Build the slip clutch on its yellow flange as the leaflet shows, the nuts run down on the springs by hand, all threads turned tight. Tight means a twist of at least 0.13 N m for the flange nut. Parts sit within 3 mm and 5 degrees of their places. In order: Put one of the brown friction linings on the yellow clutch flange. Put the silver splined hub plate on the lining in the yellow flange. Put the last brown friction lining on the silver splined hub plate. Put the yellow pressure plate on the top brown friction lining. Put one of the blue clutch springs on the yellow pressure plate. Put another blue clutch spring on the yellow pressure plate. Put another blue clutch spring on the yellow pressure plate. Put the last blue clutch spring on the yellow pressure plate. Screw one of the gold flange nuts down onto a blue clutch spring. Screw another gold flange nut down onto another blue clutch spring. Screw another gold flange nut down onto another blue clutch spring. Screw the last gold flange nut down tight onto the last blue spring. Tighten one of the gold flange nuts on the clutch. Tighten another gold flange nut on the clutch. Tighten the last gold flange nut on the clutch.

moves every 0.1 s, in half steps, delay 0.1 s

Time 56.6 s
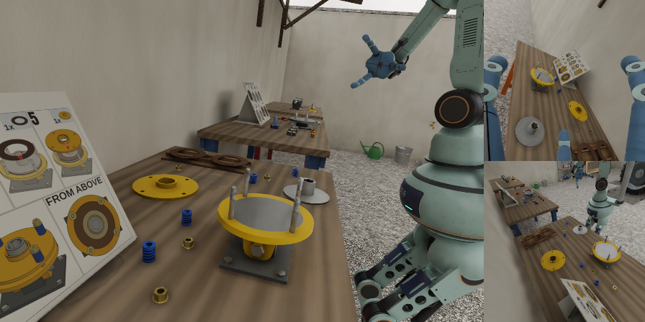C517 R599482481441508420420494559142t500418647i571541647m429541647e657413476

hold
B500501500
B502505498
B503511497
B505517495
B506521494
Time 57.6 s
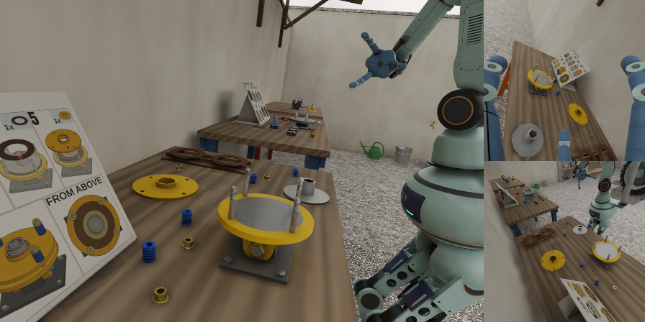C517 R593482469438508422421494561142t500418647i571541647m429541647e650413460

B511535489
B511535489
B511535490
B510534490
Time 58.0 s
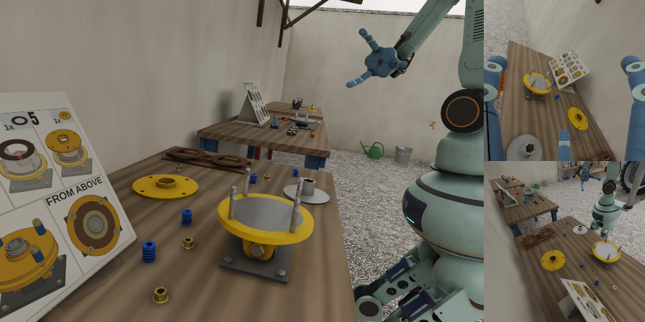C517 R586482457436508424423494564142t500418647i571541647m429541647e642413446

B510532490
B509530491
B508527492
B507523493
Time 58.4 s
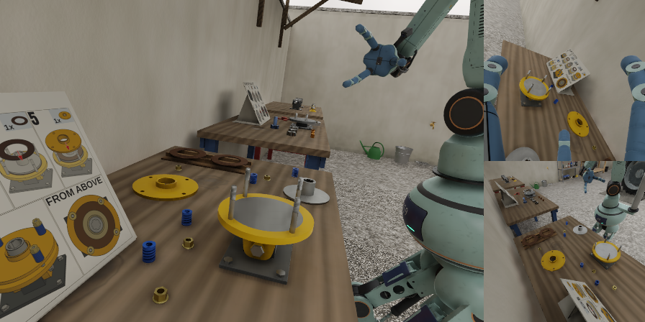C517 R578482445433508426426494566142t500418647i571541647m429541647e636413434

B506518495
B504513496
B502508497
hold
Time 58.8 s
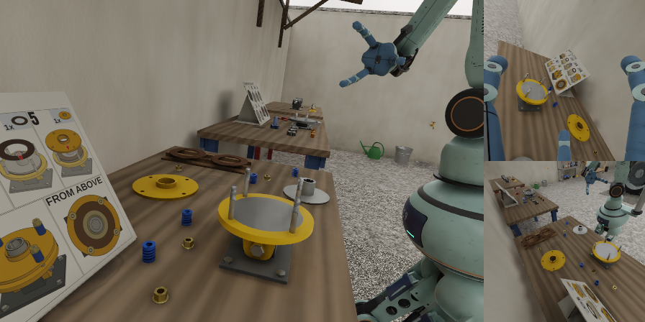C517 R575482440432508427426494567142t500418647i571541647m429541647e633413428

hold
hold
hold
hold
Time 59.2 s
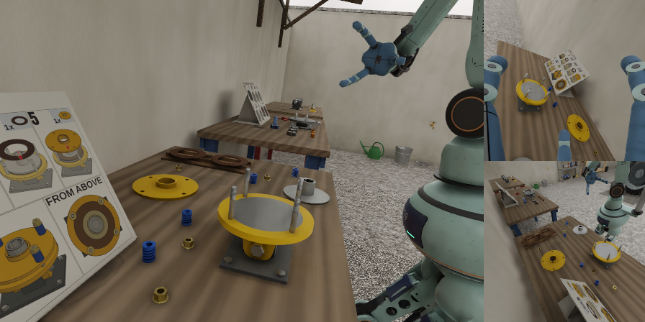C517 R576482440432508427426494567142t500418647i571541647m429541647e633413428

R491502506509502496500
R478508512523504492500
R463520519536506487500
R450536528547510481500
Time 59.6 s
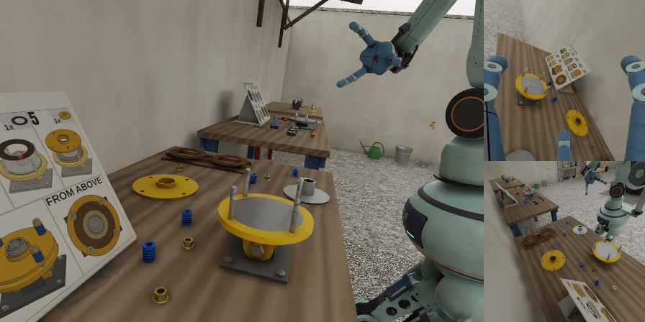C517 R572484442432519430427489568142t500418647i571541647m429541647e634412424

R443544533555512478500
R438548536558512475500
R436554538561514477500
R434556541561514478500
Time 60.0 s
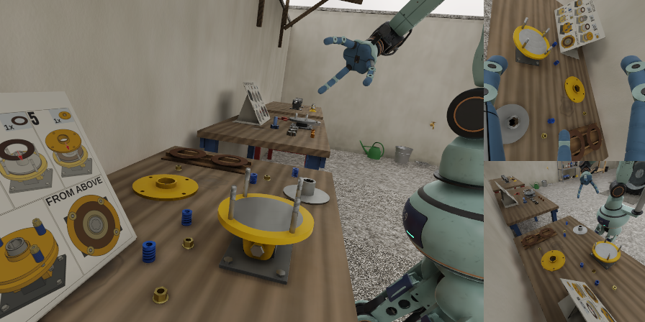C517 R559495450434556451429473565142t500418647i571541647m429541647e639412418

R433560543563512478500
R430566550563510478500
R427572556561508478500
R424574561555504480500
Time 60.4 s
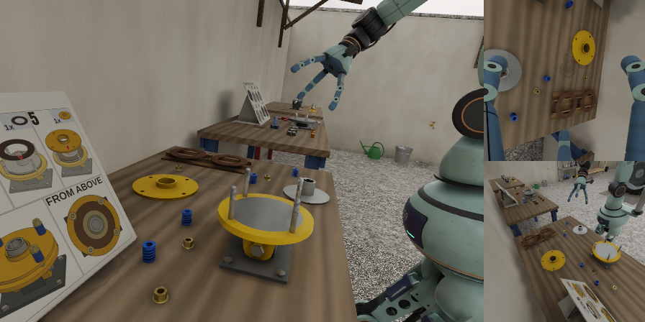C517 R544509461443581487427457553142t500418647i571541647m429541647e636412423

R421574568543500480500
R424574571531496480500
R428574574516492479500
R427576579506488477500
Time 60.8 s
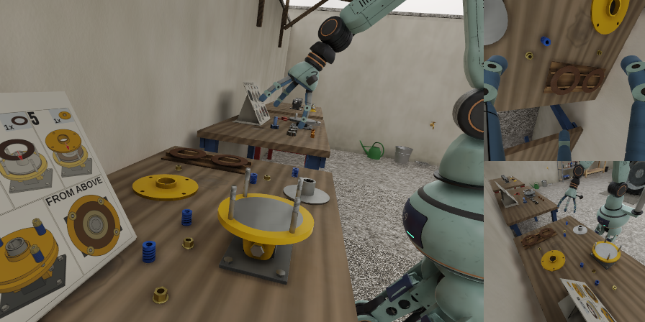C517 R528525476455589510419455538142t500418647i571541647m429541647e613419436

R428574581499488474500
R428576581495490471500
R429576576495490471500
R428576574494490469500
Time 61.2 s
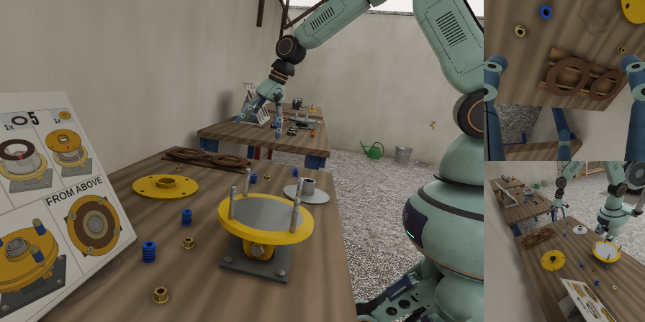C517 R512542493474597505409474531142t500418647i571541647m429541647e589438453

R433574567495492471500
R440568560497492474500
R455556543498492480500
R472540526500496488500
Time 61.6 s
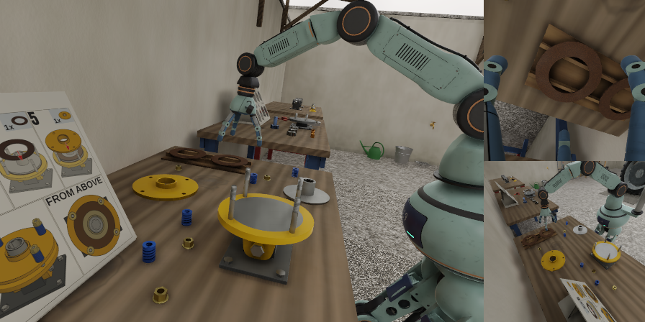C517 R499558506497600500403497525142t500418647i571541647m429541647e571470465

R486522511501498496500
hold
R498500500
hold
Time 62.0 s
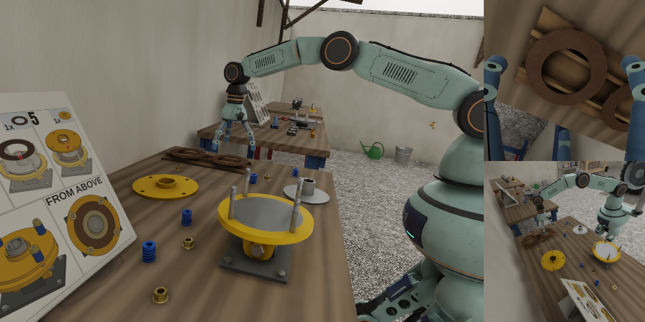C517 R496562509500600500403501523142t500418647i571541647m429541647e569476466

hold
R500512498
R499528496
R497544496
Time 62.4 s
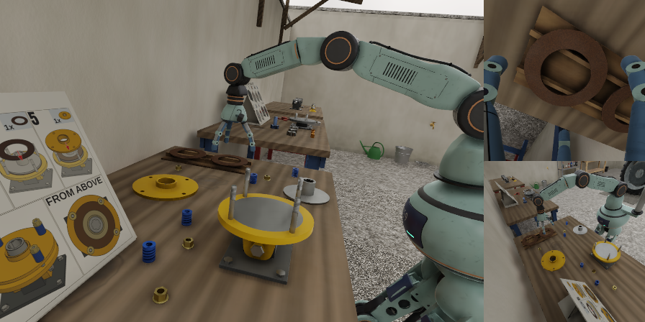C517 R496565508500600500403500523142t500418647i571541647m429541647e568477466

R497554496
R497550496500502500500
R497534496
R500520498
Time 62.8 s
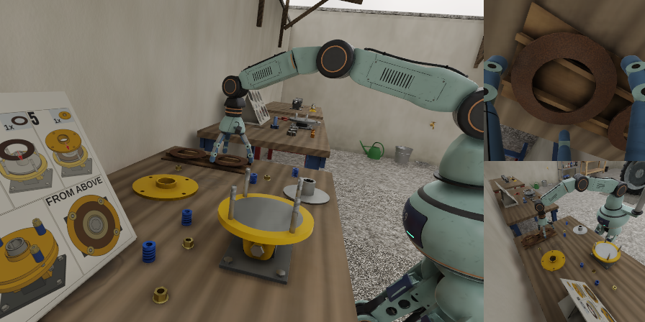C517 R496575507500600500403500524142t500418647i571541647m429541647e567483467

hold
hold
hold
Rt500511500i491495500m509495500
Rt500505501i496498501m504498501
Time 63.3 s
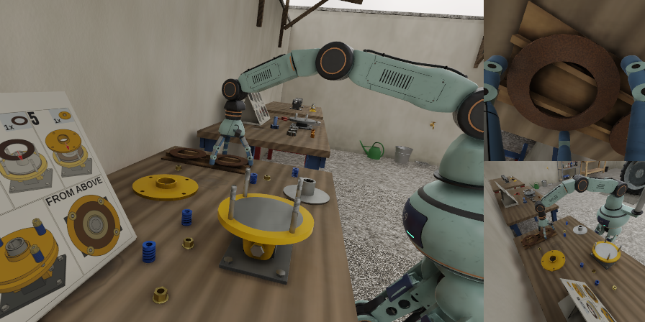C517 R496576507500600500403500524142t500421647i569540647m431540647e567483467

Rt500501500i498499500m502499500
Rt500500501i497498501m503498501
Rt500506502i490494503m510494503
Rt500512503i484491504m516491504
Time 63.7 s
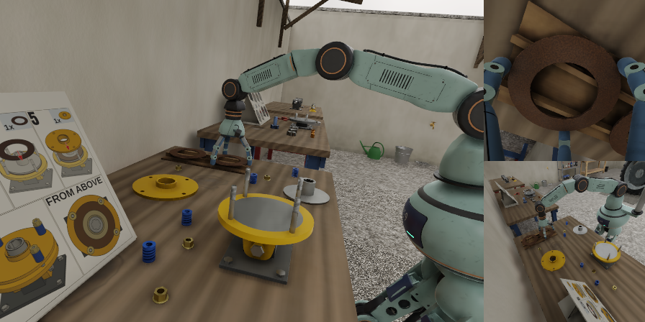C517 R496576507500600500403500524136t500423648i565538647m435537648e567483467

R500492500
R500478500
R500468500
R500466500
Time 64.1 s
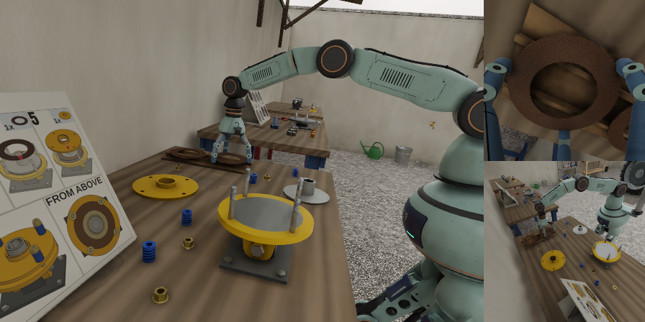C517 R496572507500600500403500524135t500424648i565537648m435537648e567481466

R500474500
R500486500
hold
hold
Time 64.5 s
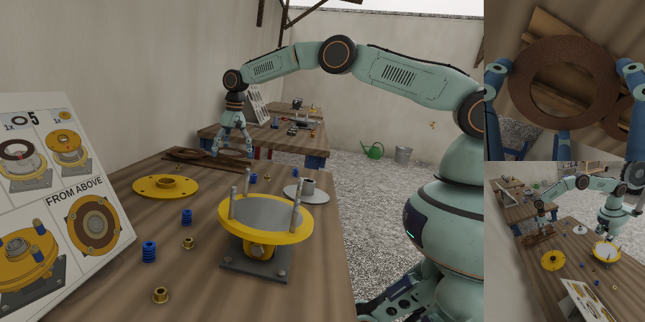C517 R496569507500600500403500524135t500424648i565537648m435537648e568479466

R503488485500492500500
R506474464500484500500
R511462437500482500500
R515456414500480500500
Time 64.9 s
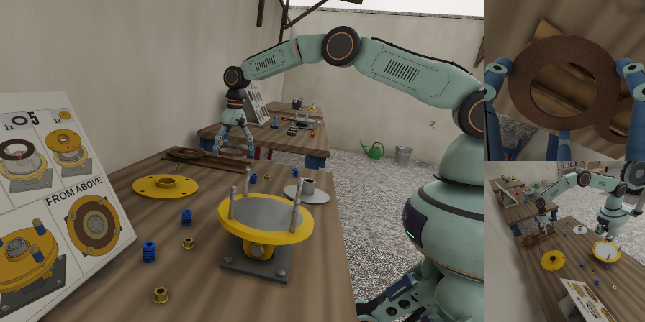C517 R497564500500600500401500515135t500424648i565537648m435537648e569470462

R515452395500476500500
R516454389500476498500
R517454385500476498500
R518456387500478498500
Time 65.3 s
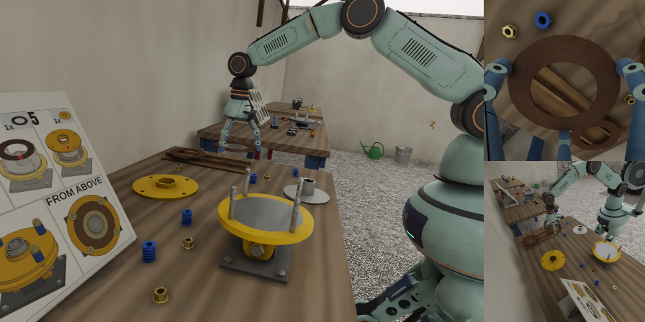C517 R501554476500600501400500497135t500424648i565537648m435537648e574452448

R517458385498478500500
R519460385498476500500
R517462385500476498500
R517466385500476498500
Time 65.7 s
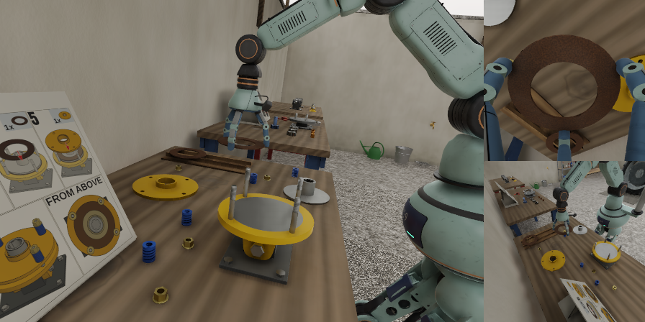C517 R505545451500600501402500479135t500424648i565537648m435537648e581440436

R517468381498476498500
R517472383498476498500
R519476383498476500500
R518478381498474500500
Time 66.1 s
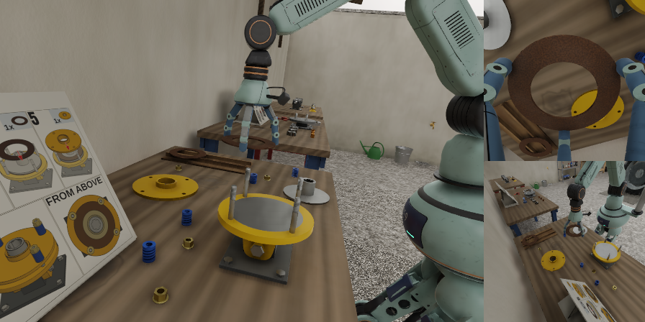C517 R509538424500600500408500461135t500424648i565537648m435537648e586433425

R518482379500474498500
R518486379500476498500
R516492379498476498500
R517496381498476498500
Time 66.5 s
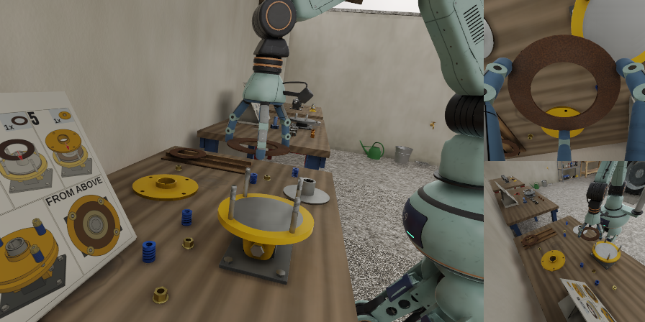C517 R514535394500600500418501442135t500424648i565537648m435537648e588432415

R516504387500476498500
R514510398500478498500
R511516427498480498500
R506518454498484500500
